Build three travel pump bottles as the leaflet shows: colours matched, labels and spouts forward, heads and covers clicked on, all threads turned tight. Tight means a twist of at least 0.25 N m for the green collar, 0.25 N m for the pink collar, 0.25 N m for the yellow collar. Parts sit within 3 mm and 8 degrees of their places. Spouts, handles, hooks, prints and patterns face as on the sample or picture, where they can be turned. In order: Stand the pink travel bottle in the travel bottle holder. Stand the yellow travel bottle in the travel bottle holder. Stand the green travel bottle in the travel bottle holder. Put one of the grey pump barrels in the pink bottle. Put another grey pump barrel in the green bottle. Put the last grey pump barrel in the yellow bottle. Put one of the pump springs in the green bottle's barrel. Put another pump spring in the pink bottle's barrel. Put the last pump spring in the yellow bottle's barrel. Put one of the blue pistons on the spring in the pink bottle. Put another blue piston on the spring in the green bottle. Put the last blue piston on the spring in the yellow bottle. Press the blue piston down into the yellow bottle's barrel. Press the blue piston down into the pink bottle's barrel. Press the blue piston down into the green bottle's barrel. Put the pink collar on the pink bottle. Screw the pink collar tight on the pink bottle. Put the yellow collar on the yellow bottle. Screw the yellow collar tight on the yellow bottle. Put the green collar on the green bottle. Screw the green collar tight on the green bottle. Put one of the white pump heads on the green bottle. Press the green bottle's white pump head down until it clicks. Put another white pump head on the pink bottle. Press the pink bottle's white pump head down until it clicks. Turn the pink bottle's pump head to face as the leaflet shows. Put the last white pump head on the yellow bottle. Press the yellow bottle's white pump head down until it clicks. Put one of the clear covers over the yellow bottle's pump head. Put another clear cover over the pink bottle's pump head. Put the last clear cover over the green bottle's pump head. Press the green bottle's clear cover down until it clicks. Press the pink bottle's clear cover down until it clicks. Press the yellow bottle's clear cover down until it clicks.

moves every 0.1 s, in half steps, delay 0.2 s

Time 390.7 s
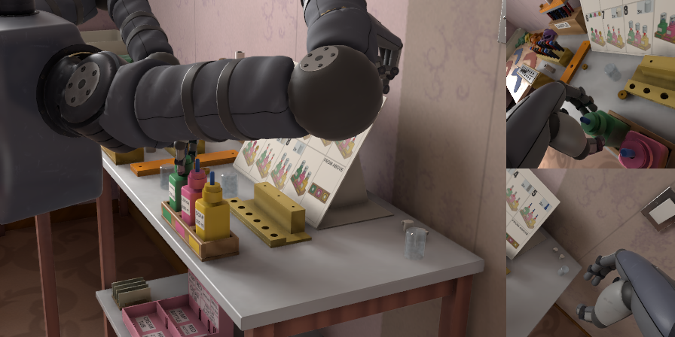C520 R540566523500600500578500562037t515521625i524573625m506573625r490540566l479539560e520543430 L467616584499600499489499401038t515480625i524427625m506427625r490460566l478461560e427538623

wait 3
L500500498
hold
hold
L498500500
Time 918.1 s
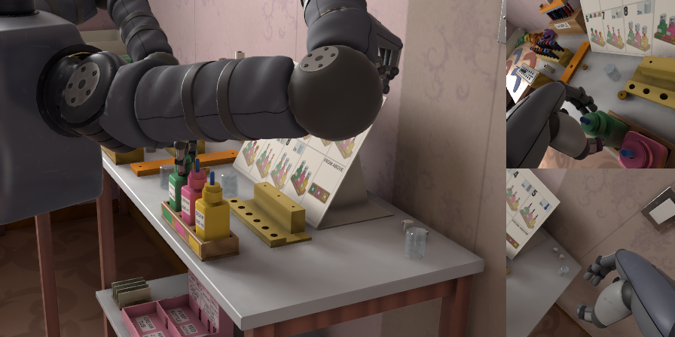C520 R540566523500600500578500562037t515521625i524573625m506573625r490540566l479539560e520543430 L467616584500600499489499401038t515480625i524427625m506427625r490460566l478461560e427538622

hold
hold
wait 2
L499500502501500498500
hold
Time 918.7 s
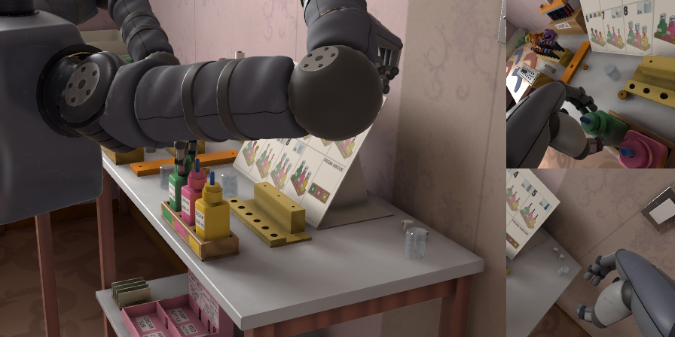C520 R540566523500600500578500562037t515521625i524573625m506573625r490540566l479539560e520543430 L467616584499600500489500401038t515480625i524427625m506427625r490460566l478461560e428538622

hold
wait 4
L500502500
hold
hold
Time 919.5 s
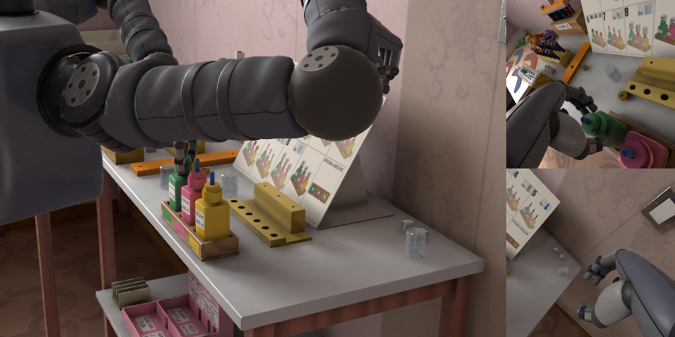C520 R540566523500600500578500562037t515521625i524573625m506573625r490540566l479539560e520543430 L467616584500600500489500401038t515480625i524427625m506427625r490460566l478461560e428538622

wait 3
L500498500
L500498500499500502500
hold
L500500500500500500500
hold
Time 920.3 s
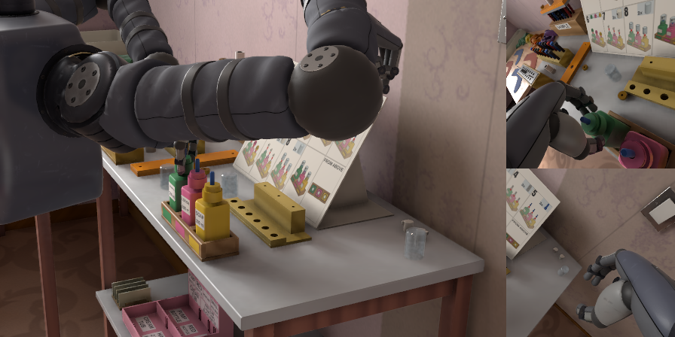C520 R540566523500600500578500562037t515521625i524573625m506573625r490540566l479539560e520543430 L467616584500600500489500401038t515480625i524427625m506427625r490460566l478461560e428538622

hold
hold
hold
L498500499
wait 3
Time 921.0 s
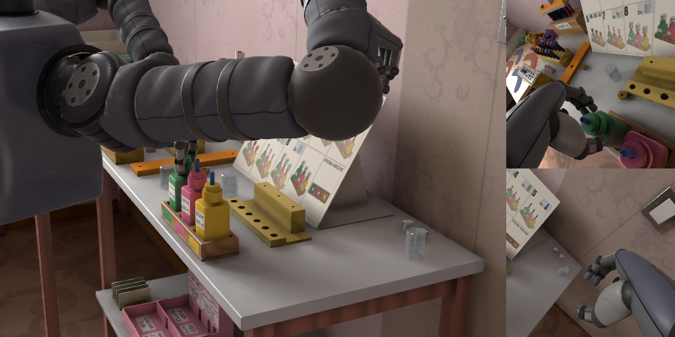C520 R540566523500600500578500562037t515521625i524573625m506573625r490540566l479539560e520543430 L467616584500600500489500401038t515480625i524427625m506427625r490460566l478461560e428538622

hold
L500500500500500498500
hold
hold
L500500502
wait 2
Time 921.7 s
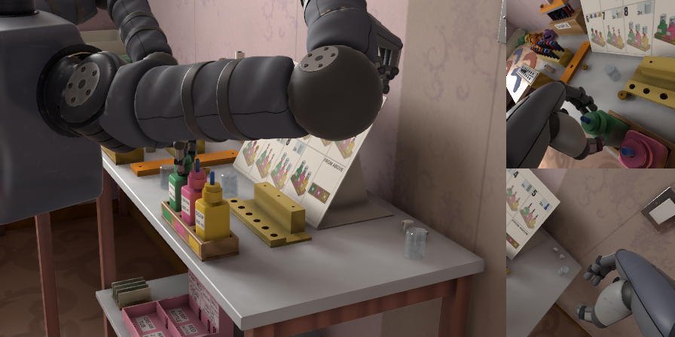C520 R540566523500600500578500562037t515521625i524573625m506573625r490540566l479539560e520543430 L467616584500600500488500401038t515480625i524427625m506427625r490460566l478461560e427538622

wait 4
L500498500502500501500
hold
L500500498500500500500
hold
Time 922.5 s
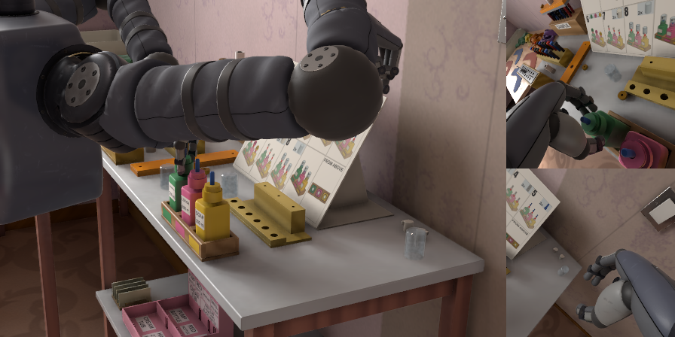C520 R540566523500600500578500562037t515521625i524573625m506573625r490540566l479539560e520543430 L467616584500600500489500401038t515480625i524427625m506427625r490460566l478461560e428538622

L500500500
hold
hold
hold
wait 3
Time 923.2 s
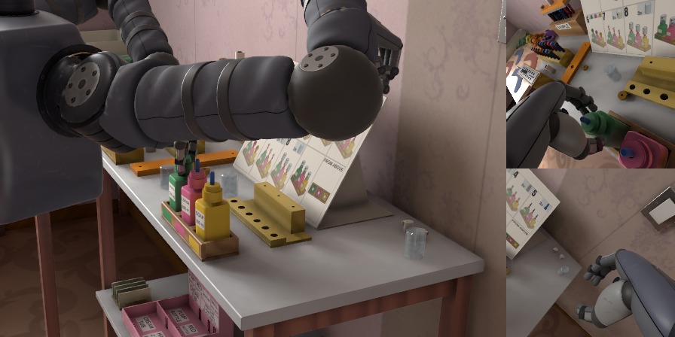C520 R540566523500600500578500562037t515521625i524573625m506573625r490540566l479539560e520543430 L467616584500600500489500401038t515480625i524427625m506427625r490460566l478461560e428538622

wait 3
L499500502
L499502502498502500500
hold
L500500500500500500500
hold
hold
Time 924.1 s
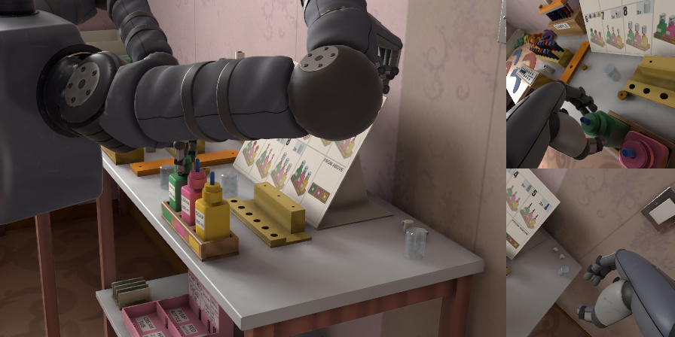C520 R540566523500600500578500562037t515521625i524573625m506573625r490540566l479539560e520543430 L467616584500600499488499401038t515480625i524427625m506427625r490460566l478461560e427538623

hold
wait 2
L500498498500498500500
hold
hold
